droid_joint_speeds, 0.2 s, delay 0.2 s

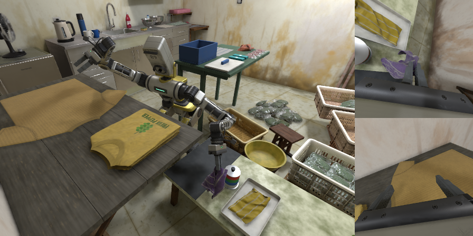R joints 130 33 -77 86 60 -106 -120, 514 -226 681, 81 -35 -46, -39 -92 1, 110. L joints -20 58 42 112 44 -84 -100, 378 582 253, 50 39 -78, 87 -19 46, 7. Torso joints 45. Base. Camera 1018 773 1003, -68 -47 -56, -56 83 -2

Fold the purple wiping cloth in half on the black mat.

[0.00, 0.00, 0.00, 0.00, 0.00, 0.00, 0.00, 0.00, 0.53, 0.34, -0.49, -1.05, 0.32, 0.73, -0.33, 0.95, 0.000, 0.000, 0.000, 0.00]
